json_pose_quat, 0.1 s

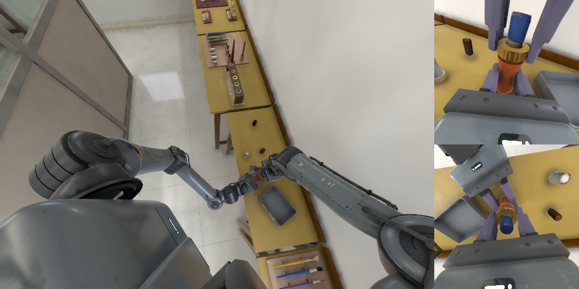R 458 -6 100, 1 1 -100, 45 89 1, 42. L 463 -6 39, 97 -16 -21, -16 -99 -1, 34. Base. Camera 195 44 827, 23 28 -93, 78 -63 0
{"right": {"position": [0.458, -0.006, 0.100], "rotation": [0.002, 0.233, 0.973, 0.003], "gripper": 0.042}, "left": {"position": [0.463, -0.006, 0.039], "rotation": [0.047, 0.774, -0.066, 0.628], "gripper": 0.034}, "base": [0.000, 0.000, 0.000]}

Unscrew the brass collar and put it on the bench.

{"right": {"position": [0.458, -0.006, 0.103], "rotation": [0.002, 0.097, 0.995, 0.003], "gripper": 0.033}, "left": {"position": [0.462, -0.006, 0.038], "rotation": [0.049, 0.775, -0.065, 0.627], "gripper": 0.000}}
